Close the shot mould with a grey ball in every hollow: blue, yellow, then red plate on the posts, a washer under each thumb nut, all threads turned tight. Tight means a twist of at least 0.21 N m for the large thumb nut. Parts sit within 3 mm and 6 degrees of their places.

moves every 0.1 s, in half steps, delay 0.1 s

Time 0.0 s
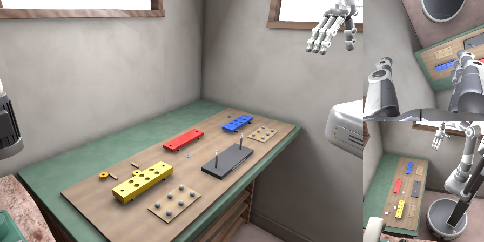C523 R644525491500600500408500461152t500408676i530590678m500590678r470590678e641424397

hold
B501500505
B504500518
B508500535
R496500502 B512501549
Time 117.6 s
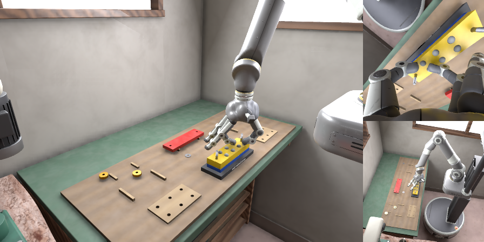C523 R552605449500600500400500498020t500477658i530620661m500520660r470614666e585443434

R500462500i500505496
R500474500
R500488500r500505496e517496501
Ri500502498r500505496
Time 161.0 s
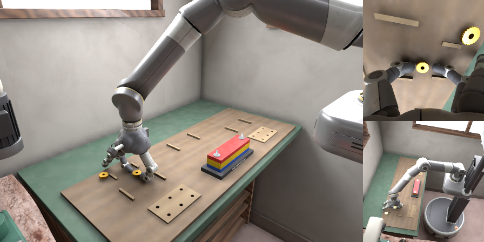C523 R462622421500600500418500558039t500468658i530624657m500531660r470625657e534485415

Rt500506500m500496500
Rt500507500m500495500
hold
Rm500496500
Rm500496501
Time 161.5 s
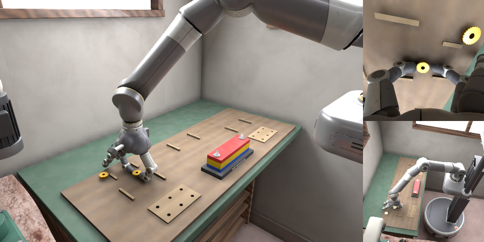C523 R462622421500600500418500558030t500473657i530624657m500526659r470625657e534485415

Rm500496501
Rt500502500m500496500
Rt500499499m500498499
Rt500503498i500495504m500494497r500495504
Rt500506497i500493506m500489495r500493506
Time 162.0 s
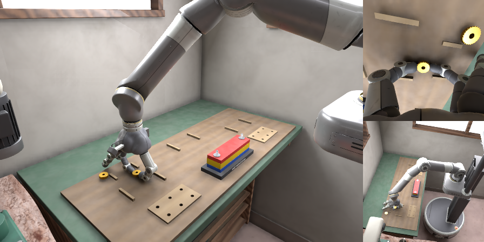C523 R462622422500600500418500558025t500474658i530624657m500523660r470625657e534485415

Rt500507497i500492506m500488495r500493506
R500492500t500508497i500492506m500488495r500492506
R503480500r500492506
R506452499500504500500i500492506r500492506
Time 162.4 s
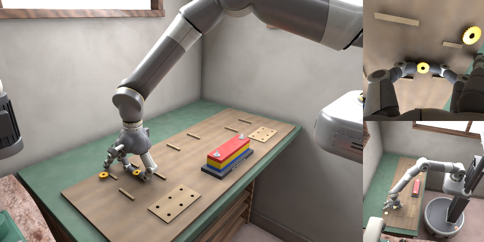C523 R462621422500600500418500558022t500475657i530616664m500521659r470615665e534483415

R514426501500508500500i500492505m500488495r500492505
R535414505500510500500i500492505r500492505
R557418506498512499500i500492505r500492505
R578434509498514499500i500492505r500492504
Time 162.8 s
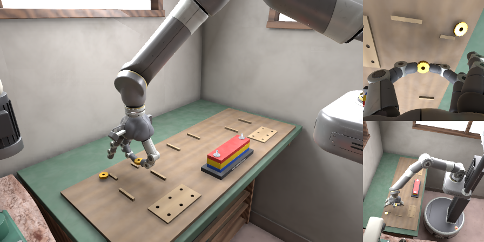C523 R466607422499600500421499562022t500475657i530608669m500521659r470607670e540472414

R592454511500518497500i500492504
R599472512500518497500i500492504
R602482511498518499500i500494503r500496502
R606490512498518499500
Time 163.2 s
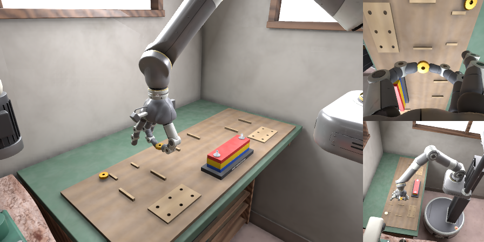C523 R488596424499600500431499572022t500475657i530597675m500521659r470599675e555452414

R606496512500518497500
R605502511500518497500
R604504513498518499500
R602504511498514499500
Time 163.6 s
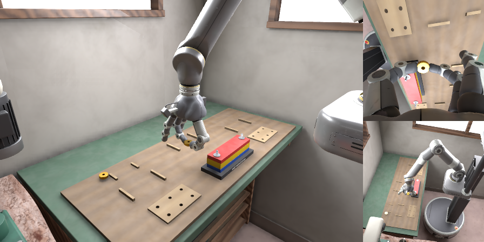C523 R508595427499600500440499580022t500475657i530595676m500521659r470596676e563445413

R596506512501512498500
R576508508501508498500
R551510504498504499500
R527510504498502499500
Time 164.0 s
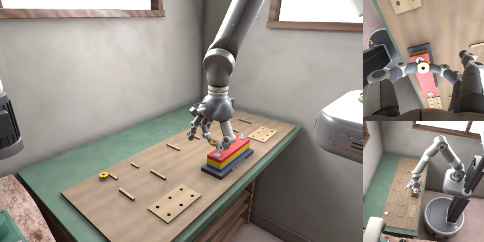C523 R530597429499600500448499585022t500475657i530595676m500521659r470595676e572440414

R509506502500502497500
R500502500
R500500500
hold
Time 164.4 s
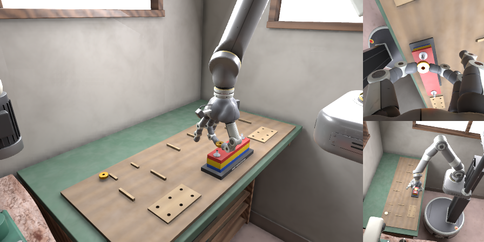C523 R532598429500600500449500586022t500475657i530595676m500521659r470595676e571440415

hold
hold
hold
hold
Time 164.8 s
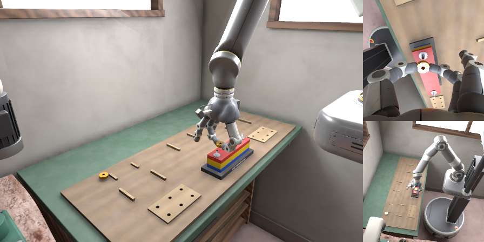C523 R532598429500600500449500586022t500475657i530595676m500521659r470595676e571440415

hold
hold
R492500494
R485504490
R485510490
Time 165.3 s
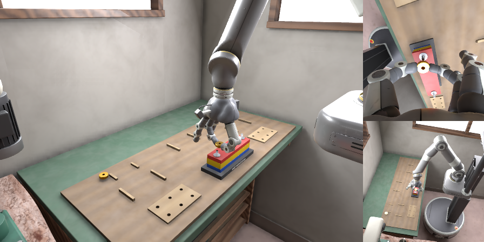C523 R530599428500600500449500586022t500475657i530595676m500521659r470595676e570440414

R491516495
R497516497
R500514500
R500514500
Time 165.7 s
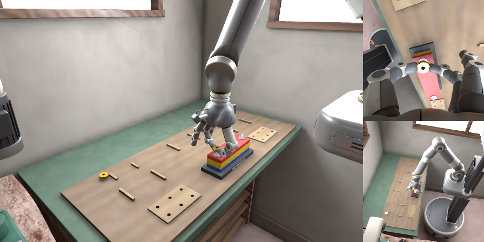C523 R529602428501600500449500586022t500475657i530595676m500521659r470595676e567443415

R500514500t500506498m500491496r500499500
Rt500502500m500497499r500499500
Rt500499500m500501500r500501500
Rt500498500m500502500r500501500
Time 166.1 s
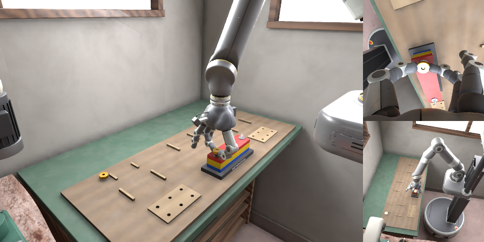C523 R529604428500600500449500586024t500475657i530595676m500522659r470595676e566444415

Rt500496500m500503500
Rt500496500m500504500
Rt500494500i500514492m500506500r500514492
Rt500496500i500519489r500517490
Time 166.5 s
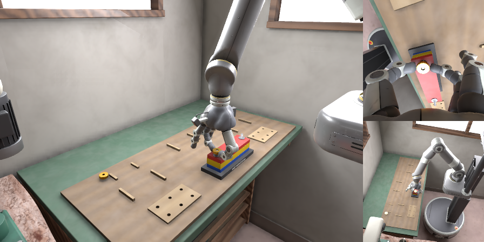C523 R529604427500600500449500586031t500471657i530595676m500525659r470596676e566444415

Rt500498501i500520488r500516490
Ri500517488m500501501r500516489
Ri500511491r500513490
Ri500507494
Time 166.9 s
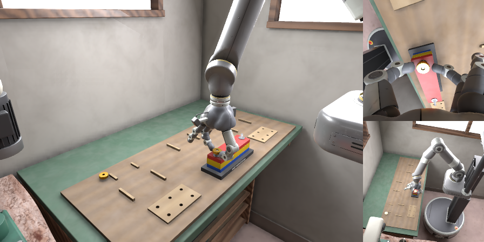C523 R529604428500600500449500586038t500468658i530619662m500529660r470618662e566444415

Ri500504497r500503497
Rr500505496
Rr500505496
R500498500t500499500m500501500
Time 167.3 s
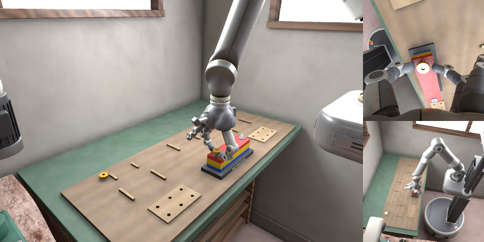C523 R529604428500600500449500586038t500468658i530625657m500529660r470624658e566444415

R500480500
R493464499
R458470497e507492495
R418486492
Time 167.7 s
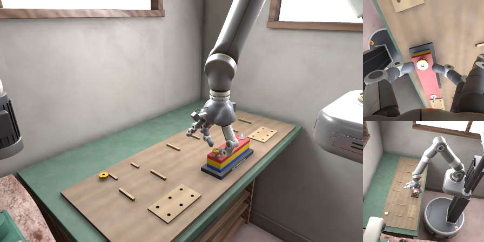C523 R526598427500600500449500586039t500468658i530624657m500530660r470623658e568441414

R394498490500500500500
R391500488
R392498489
R394500490
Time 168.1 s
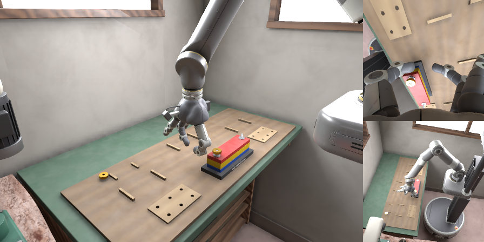C523 R505598425500600500449500586039t500468658i530624657m500530660r470623658e561447413

R391502491
R392500489
R392498489
R394500490
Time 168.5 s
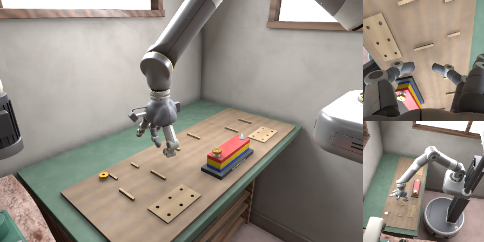C523 R478598423501600500449500586039t500468658i530624657m500530660r470623658e547459410

R393502492
R393506492
R394510490
R400516490
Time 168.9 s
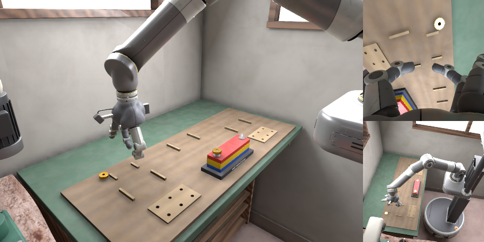C523 R455599421501600500449501586039t500468658i530624657m500530660r470623658e535476407

R411524492
R420534494
R437538495
R463542498
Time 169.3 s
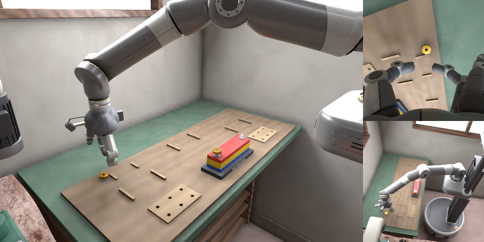C523 R439605419501600500449501586039t500468658i530624657m500530660r470623658e528493405

R484534500
R496520502
R497508503
R500506500
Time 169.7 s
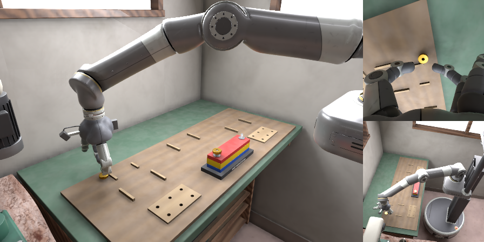C523 R435611419500600500449500586039t500468658i530624657m500530660r470623658e525504403

hold
hold
hold
R500512503
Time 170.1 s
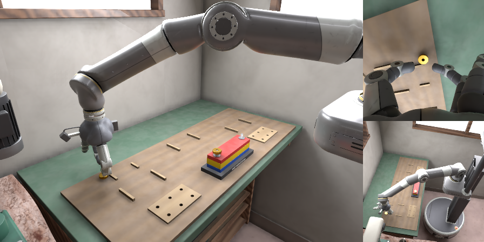C523 R435612419500600500449500586039t500468658i530624657m500530660r470623658e525505403

R502528501
R500540500
R500542500
R500534500
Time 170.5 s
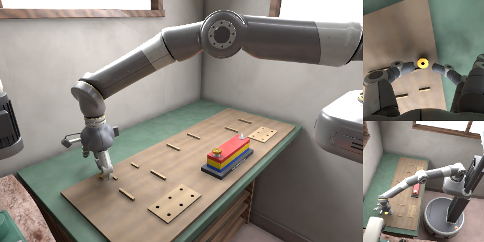C523 R435619419500600500449500586039t500468658i530624657m500530660r470623658e524511403

R500520500
hold
hold
Rm500501500
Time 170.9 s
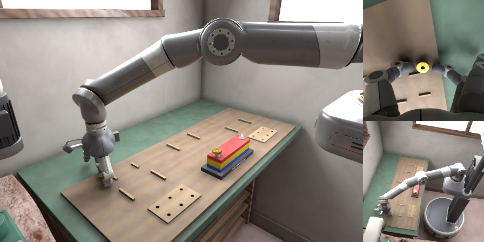C523 R435622419500600500449500586039t500468658i530624657m500530660r470623658e524513403

Rt500505500m500496500
hold
Rt500505500m500495500
Rm500496500
Rt500503500m500496500
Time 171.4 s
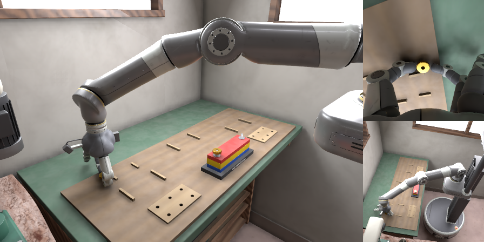C523 R435622419500600500449500586031t500472658i530624657m500526660r470623658e524513403

Rm500496500
Rt500503500m500496500
Rt500503500m500500501
Rt500500499m500498499r500501499
Rt500503498i500497503m500493497r500498502
